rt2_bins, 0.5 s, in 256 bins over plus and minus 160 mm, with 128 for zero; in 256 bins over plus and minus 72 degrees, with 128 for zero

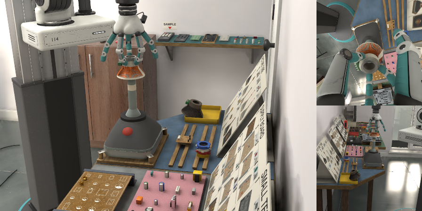R 481 85 336, 0 0 -100, 89 -46 0, 46, tips 0 -30 146, 89 -29 145, 19 26 146, -18 25 146, -89 -29 145. Base. Camera 1675 -618 710, -77 52 -37, 57 82 -2

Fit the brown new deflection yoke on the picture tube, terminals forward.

0 128 128 83 128 128 128 204 128 128 128 128 128 128 128 128 128 128 128 128 128 128 128 128 128 128
